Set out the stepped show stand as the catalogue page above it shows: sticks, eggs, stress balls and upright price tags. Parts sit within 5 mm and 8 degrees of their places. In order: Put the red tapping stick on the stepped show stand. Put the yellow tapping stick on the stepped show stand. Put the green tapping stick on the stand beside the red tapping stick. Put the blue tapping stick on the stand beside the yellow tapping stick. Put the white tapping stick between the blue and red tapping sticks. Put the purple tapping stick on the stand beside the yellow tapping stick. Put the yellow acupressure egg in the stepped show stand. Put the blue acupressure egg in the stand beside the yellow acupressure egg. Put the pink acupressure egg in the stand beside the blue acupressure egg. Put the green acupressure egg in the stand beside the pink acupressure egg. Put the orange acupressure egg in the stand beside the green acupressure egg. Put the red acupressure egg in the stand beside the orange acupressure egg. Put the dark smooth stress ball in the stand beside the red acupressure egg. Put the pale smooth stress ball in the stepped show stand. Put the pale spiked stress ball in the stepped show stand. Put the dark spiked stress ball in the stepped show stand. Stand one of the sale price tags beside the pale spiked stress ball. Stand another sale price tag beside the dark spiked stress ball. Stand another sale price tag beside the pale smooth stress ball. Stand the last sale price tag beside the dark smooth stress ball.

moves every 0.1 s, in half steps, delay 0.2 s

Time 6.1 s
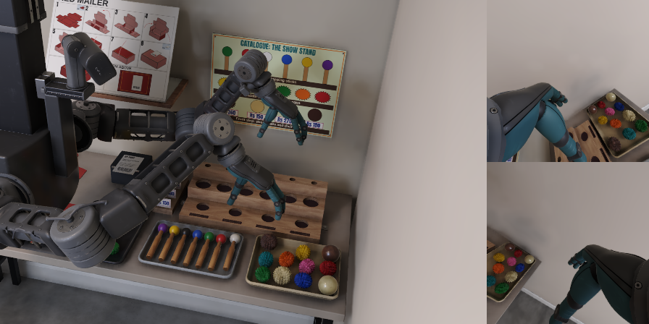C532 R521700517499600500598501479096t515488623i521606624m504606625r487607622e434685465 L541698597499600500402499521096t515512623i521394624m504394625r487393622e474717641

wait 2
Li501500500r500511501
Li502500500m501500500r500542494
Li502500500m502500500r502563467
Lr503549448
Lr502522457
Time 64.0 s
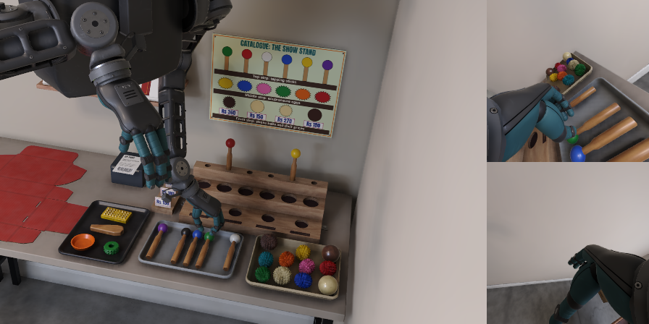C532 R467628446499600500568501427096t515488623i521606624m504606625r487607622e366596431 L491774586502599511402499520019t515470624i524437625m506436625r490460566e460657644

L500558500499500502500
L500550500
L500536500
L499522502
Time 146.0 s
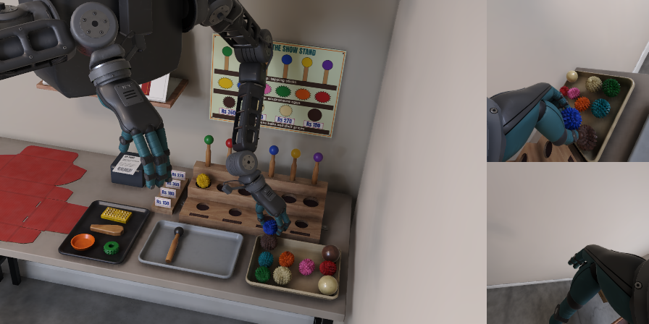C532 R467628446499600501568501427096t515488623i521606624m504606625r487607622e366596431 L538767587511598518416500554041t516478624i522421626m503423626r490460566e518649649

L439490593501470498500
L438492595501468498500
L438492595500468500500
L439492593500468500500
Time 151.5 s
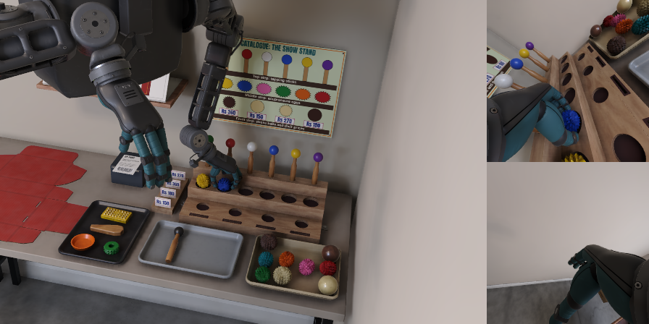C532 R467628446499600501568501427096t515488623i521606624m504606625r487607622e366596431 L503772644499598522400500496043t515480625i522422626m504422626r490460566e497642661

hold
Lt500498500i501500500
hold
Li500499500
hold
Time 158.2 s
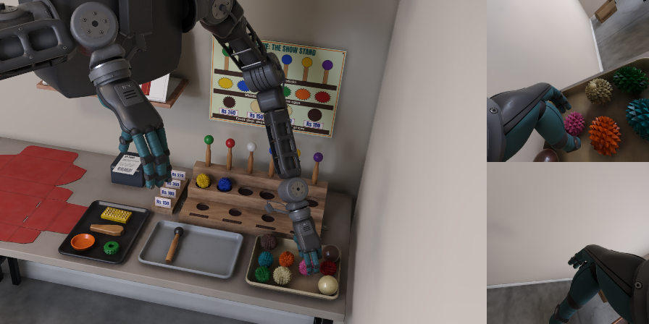C532 R467628446499600500568501427096t515488623i521606624m504606625r487607622e367596431 L567784563520598507470499595058t515490624i523417626m506417625r490460566e525663627

hold
hold
hold
hold
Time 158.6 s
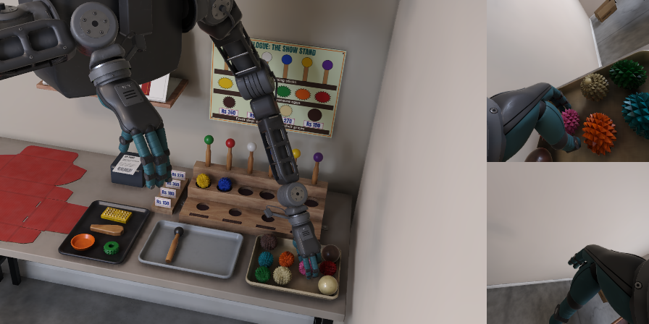C532 R467628446499600500568501427096t515488623i521606624m504606625r487607622e367596431 L567788564520598507470499595058t515490624i523417626m506417625r490460566e521667625

Lt501492500i498505500m498504500
Lt501490500
Lt501490500i499505500
Li499505500m499504500
hold
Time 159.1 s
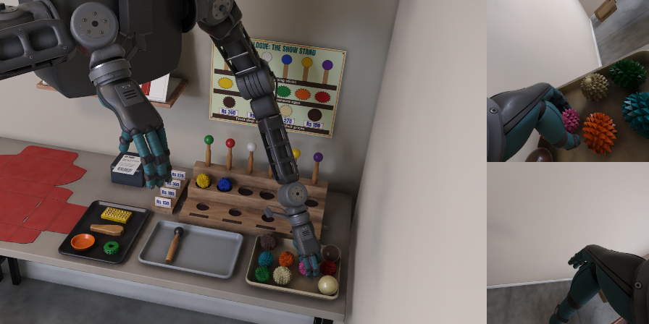C532 R467628446499600501568501427096t515488623i521606624m504606625r487607622e367596431 L567788564520598507470499595049t516484625i522421626m505419625r490460566e521666625

Lt500498500i500505500m500504500
Lt500497500i500505500
Lt500496499i500505499m500503500
Li500505499
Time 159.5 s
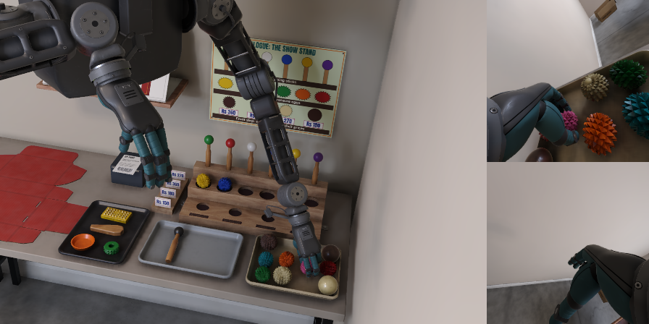C532 R467628446499600500568501427096t515488623i521606624m504606625r487607622e367596431 L567788564520598507470499595040t516480625i521426626m504423626r490460566e521666625

Li500505499
Lt500493499i500505499
Lt501491499i499505499
Lt501490499
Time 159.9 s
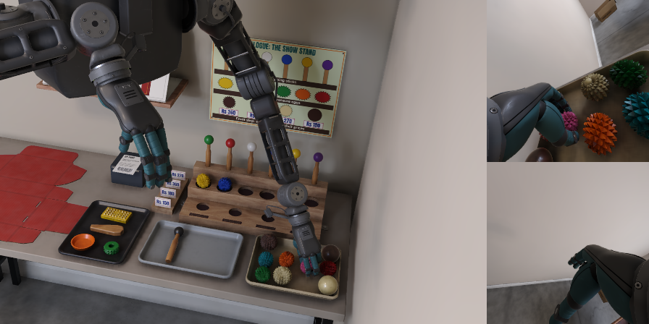C532 R467628446499600501568501427096t515488623i521606624m504606625r487607622e367596431 L567788564520598507470499595039t516480624i521428625m504424626r490460566e521666625

L500492500
L500480500
L499454502
L496426509500496500500e560428547
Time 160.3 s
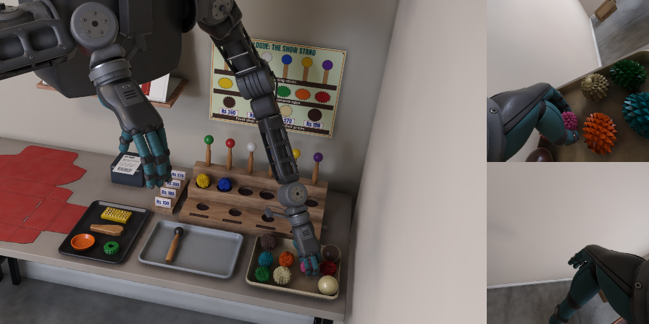C532 R467628446499600500568501427096t515488623i521606624m504606625r487607622e367596431 L566787563520598507470499595038t516479625i521428625m504424626r490460566e523665626

L483420530500486500500e544422560
L464438554499472502500e511436566
L448462571499464502500e484456563
L448478578500460500500
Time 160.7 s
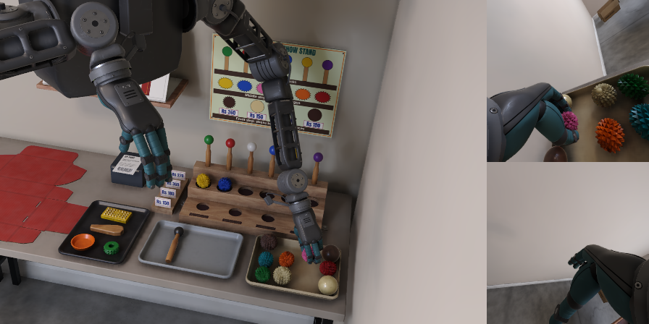C532 R468628446499600501568501427096t515488623i521606624m504606625r487607622e366596431 L566775566520598508466499594038t516479625i521427625m504424626r490460566e531654634

L449486578500458500500
L451490579500458500500
L450490581500458500500
L450492581500458500500
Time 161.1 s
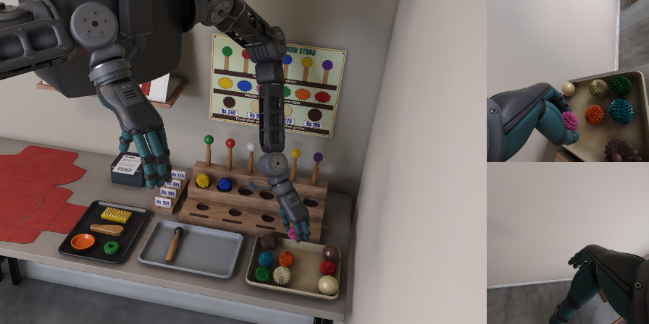C532 R467628446499600501568501427096t515488623i521606624m504606625r487607622e366596431 L555769581517598513442499581038t516479625i521427625m504424626r490460566e527646645

L449492580500458500500
L450490581500458500500
L450490581503458499500
L451490579503458499500
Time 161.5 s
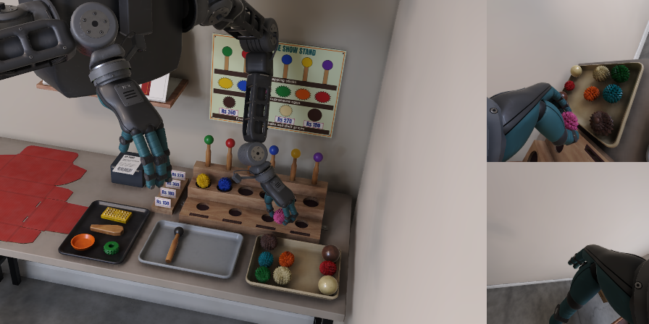C532 R467628446499600501568501427096t515488623i521606624m504606625r487607622e366596431 L544766599512598517419500558038t516479625i521427625m504424626r490460566e521641653

L449490578500458500500
L449490580500460500500
L450490581500460500500
L450492581500458500500
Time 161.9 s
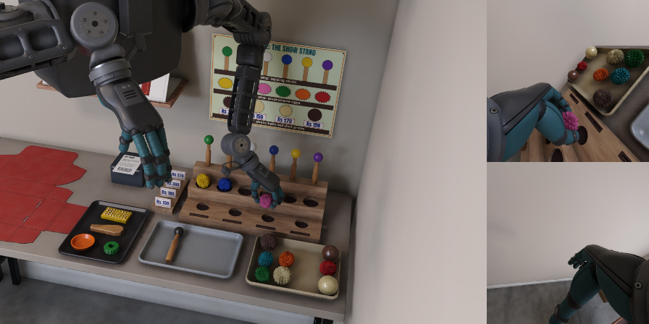C532 R467628446499600501568501427096t515488623i521606624m504606625r487607622e366596431 L534764616507598520405500532038t516479625i521427625m504424626r490460566e516637658

L455500581500460500500
L461514581502466501500
L476524568502476501500
L489528545500486500500
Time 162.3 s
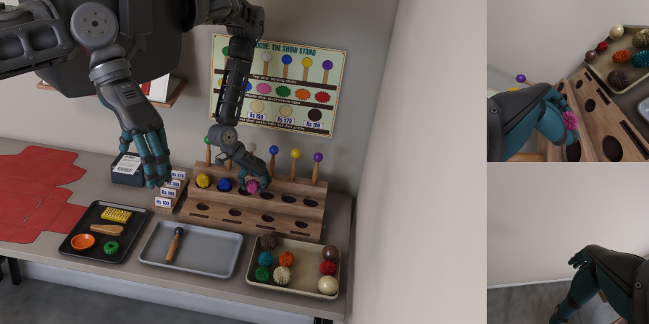C532 R467628446499600501568501427096t515488623i521606624m504606625r487607622e366596431 L524763632501598521400500504038t516479625i521427625m504424626r490460566e510635661

L499522523
hold
L501502503
hold
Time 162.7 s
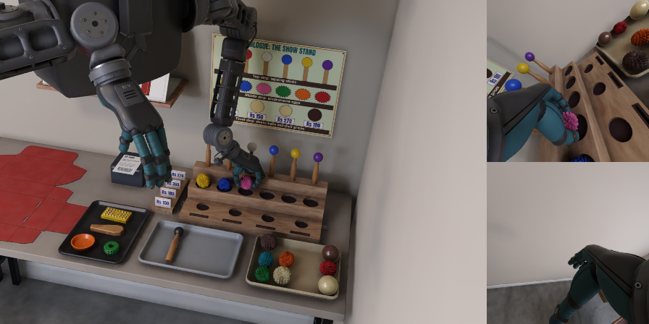C532 R467628446499600501568501427096t515488623i521606624m504606625r487607622e366596431 L521767640499598521400500495038t516479625i521427625m504424626r490460566e507637661

hold
hold
L502510494t500499500i500501500m500501500
L501518492
L499522491
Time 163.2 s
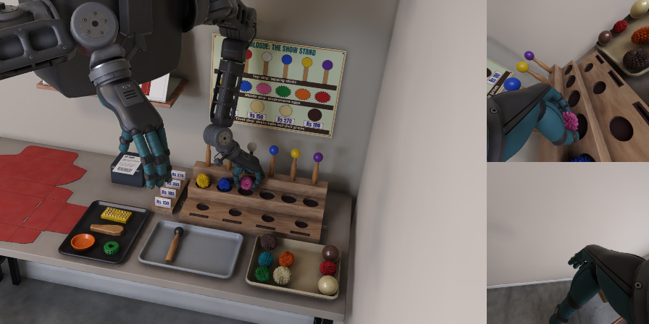C532 R467628446499600501568501427096t515488623i521606624m504606625r487607622e366596431 L522768641499598521400500496039t516479625i521427625m504424626r490460566e506637661

L500520496
L501512498
hold
hold
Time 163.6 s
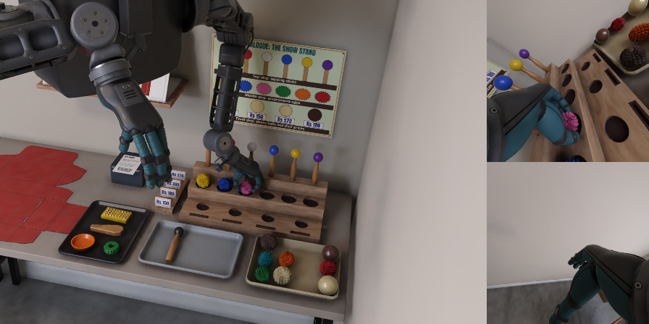C532 R467628446499600500568501427096t515488623i521606624m504606625r487607622e366596431 L522772640499598521400500496039t516480625i521427625m504424626r490460566e505640660

Lt499503500i500498500m500498500
Li499498500
Lt500504500
Lt500504500i500498500m500498500
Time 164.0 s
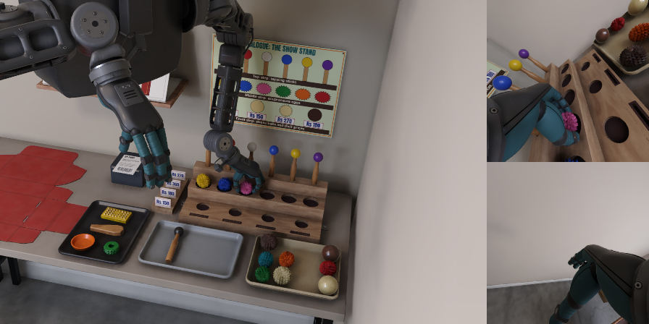C532 R467628446499600501568501427096t515488623i521606624m504606625r487607622e366596431 L522772639499598521400500496042t516482625i520427625m504422626r490460566e504641660

Li500498500
Lt499503500i501498500m500498500
Lt499503500i501498500m500499500
Lt499503500i501498500
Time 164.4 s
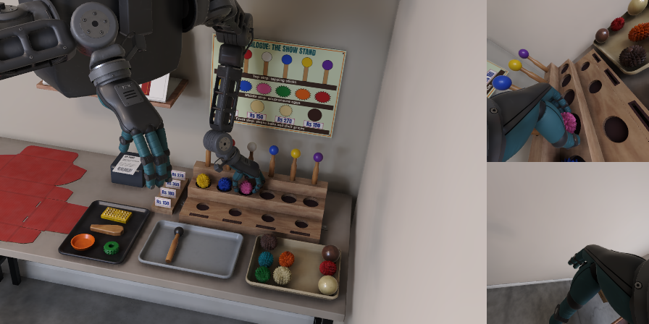C532 R467628446499600501568501427096t515488623i521606624m504606625r487607622e366596431 L522772639499598521400500496048t515486625i520426625m504420626r490460566e504641660

L500502500i500498500
Li500498500
Li499498500
hold
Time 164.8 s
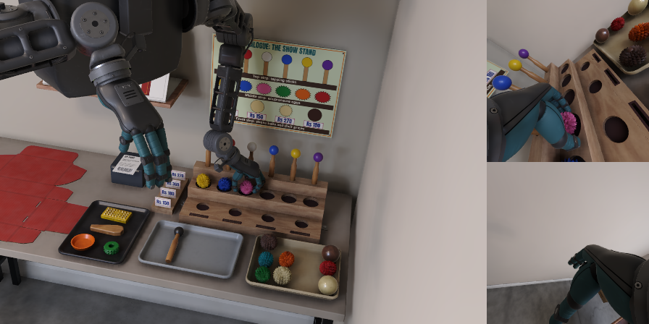C532 R467628446499600501568501427096t515488623i521606624m504606625r487607622e366596431 L522772639499598521400500496051t515489625i520425625m504420626r490460566e504641660

hold
L500500504i500497500
L502500510i501497500
L503498514
L502498512i501497500
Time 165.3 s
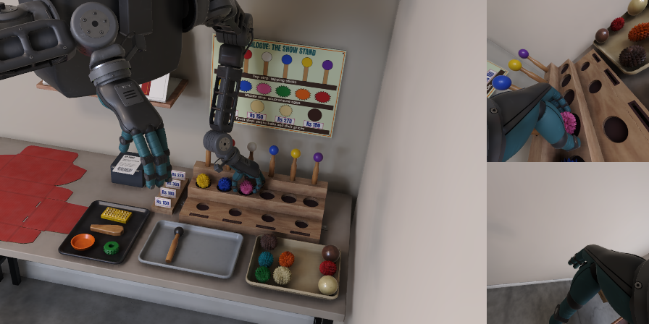C532 R467628446499600500568501427096t515488623i521606624m504606625r487607622e366596431 L522772639499598521400500496052t515489625i520424625m504420626r490460566e504641660

hold
hold
hold
L500500500t501495500i500501500m500503499
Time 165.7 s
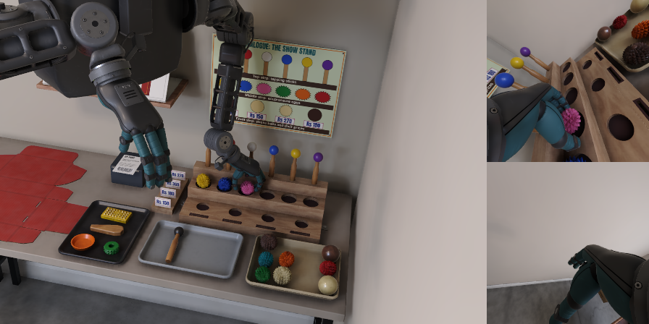C532 R467628446499600501568501427096t515488623i521606624m504606625r487607622e366596431 L522772642499598521400500496054t515489625i521420625m504420626r490460566e505640660

hold
Lt501495500m500502500
Lt500495500i500501500m500501500
Lt500495500m500502500
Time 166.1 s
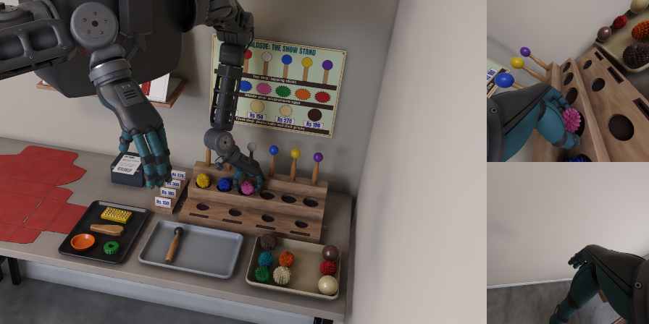C532 R467628446499600500568501427096t515488623i521606624m504606625r487607622e366596431 L522772642499598521400500496048t515484625i521421625m504422625r490460566e505640660

hold
Li500501500
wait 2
L499498497t500499500
L497496497i501501500
L497500497
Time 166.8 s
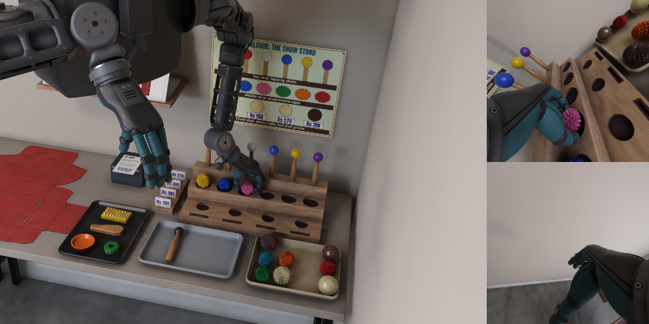C532 R467628446499600501568501427096t515488623i521606624m504606625r487607622e366596431 L522772642499598521400500496044t515481625i521421625m504423626r490460566e505640660

L498504499i500501500
L498504499
hold
hold
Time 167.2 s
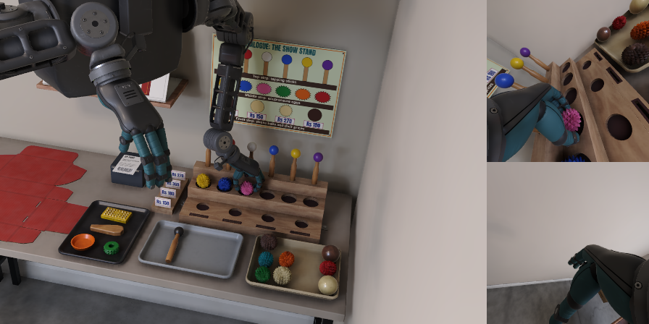C532 R467628446499600501568501427096t515488623i521606624m504606625r487607622e366596431 L521772641499598521400500496044t515481625i522422625m504423626r490460566e505640660

Lt500503500i500498500m500498500
hold
Lt500504500i500498500
Lt499503500i500498500m500498500
Lt499503500i500498500
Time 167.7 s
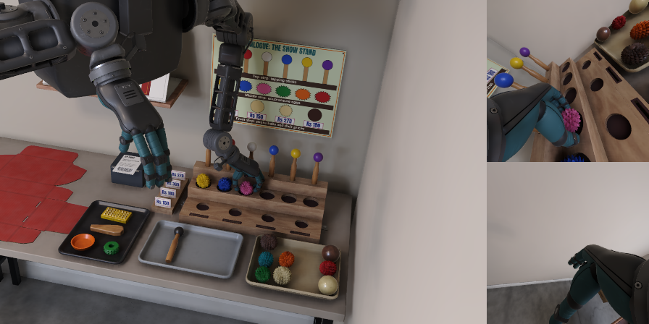C532 R467628446499600501568501427096t515488623i521606624m504606625r487607622e366596431 L521772641499598521400500496049t515484625i521420625m504421626r490460566e504640660

Lt499503500
Lt500503500m500499500
hold
Lt500502500
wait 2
L500490500t501501499i502498501m503497500
L501474498
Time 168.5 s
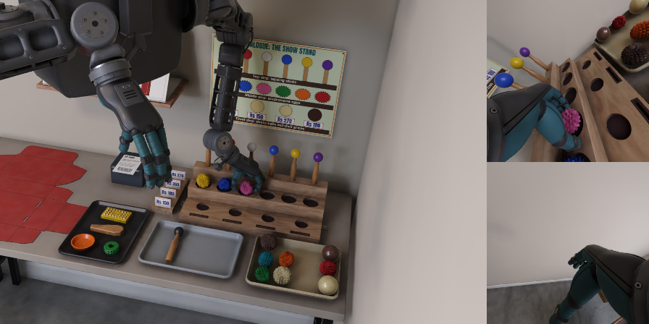C532 R467628446499600501568501427096t515488623i521606624m504606625r487607622e366596431 L521772641499598521400500496055t514489625i521418625m503419626r490460566e504640660

L499450493
L497436481
L500448448500496500500
L504472413500488500500
